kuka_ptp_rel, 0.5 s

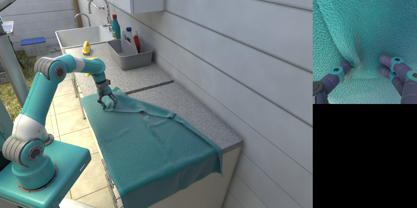R joints -84 37 82 -29 68 58, 139 455 896, 16 3 -99, 96 22 16, 40, tips 0 -28 122, 10 26 123, -10 27 123. Torso joints 490. Camera 671 -350 1578, -25 77 -58, 95 31 0

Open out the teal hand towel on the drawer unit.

PTP_REL {A1 0.08, A2 0.13, A3 -0.20, A4 -0.01, A5 0.07, A6 -0.12}
GRIP(27.4)
SET_thumb({thumb_x 0.0, thumb_y 7.6, thumb_z 0.0})
SET_index({index_x 0.0, index_y -6.7, index_z -0.2})
SET_middle({middle_x 0.0, middle_y -6.9, middle_z -0.1})
